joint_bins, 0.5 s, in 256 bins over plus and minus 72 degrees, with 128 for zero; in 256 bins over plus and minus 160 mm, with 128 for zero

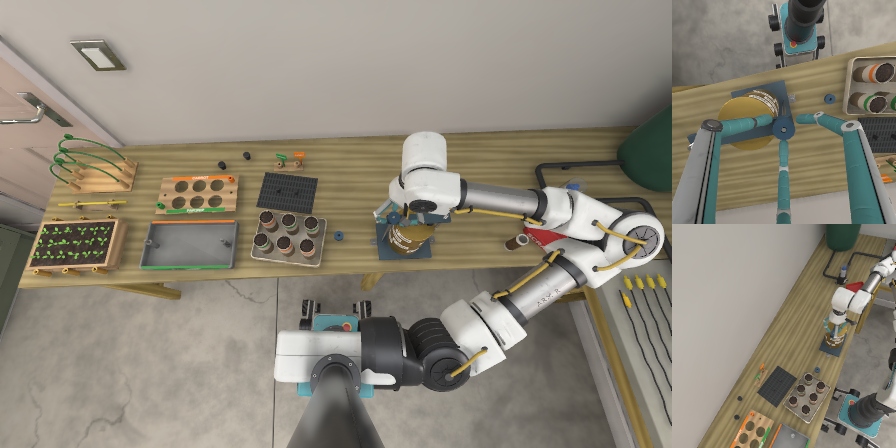R joints 125 55 -90 138 122 -94 33, 378 -161 234, 1 0 -100, 62 78 0, 42, tips 0 -27 199, 24 14 200, -24 13 199. Torso joints 336. Base. Camera 73 -7 961, 36 1 -93, 2 -100 0

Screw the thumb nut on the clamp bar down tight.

117 128 139 128 126 123 28 61 128 128 128 128 128 128 128 128 128 128 128 128 128
